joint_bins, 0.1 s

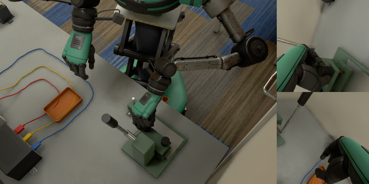R joints 109 31 -77 111 -112 96 -104, 488 -23 283, 0 0 -100, 100 0 0, 13, tips 15 27 124, 15 66 125, 6 43 75, -10 40 67, -21 39 60. L joints 46 53 -44 124 30 -70 10, 532 182 105, 34 32 -88, -78 62 -8, 10, tips 14 -29 124, 15 -65 125, 6 -44 65, -10 -41 58, -22 -41 52. Torso joints 224. Base. Camera 853 309 958, -45 -20 -87, -35 94 -4

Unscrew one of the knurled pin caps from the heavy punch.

128 128 128 128 128 128 128 34 128 128 128 128 128 128 128 128 128 128 128 128 128 128 128 130 119 125 125 116 111 141 0 128 129 128 128 127 128 128 128 128 128 128 127 128 128 128 128 128 128 128
